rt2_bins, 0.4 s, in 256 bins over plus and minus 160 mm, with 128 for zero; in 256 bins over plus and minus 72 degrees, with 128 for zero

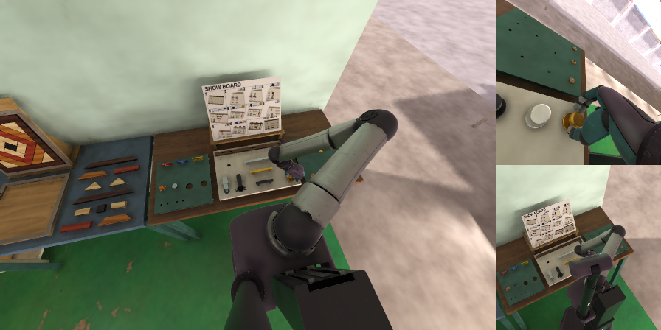R 357 -177 929, 0 0 -100, -32 -95 0, 35, tips 15 21 124, 24 71 125, 6 71 125, -10 41 64, -22 40 57. Base. Head -12 60. Camera 8 139 1751, 49 -10 -87, -20 -98 0

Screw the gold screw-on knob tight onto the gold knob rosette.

0 128 130 129 128 128 209 164 128 128 128 128 128 128 128 128 128 128 128 128 129 128 129 128 128 128 128 128
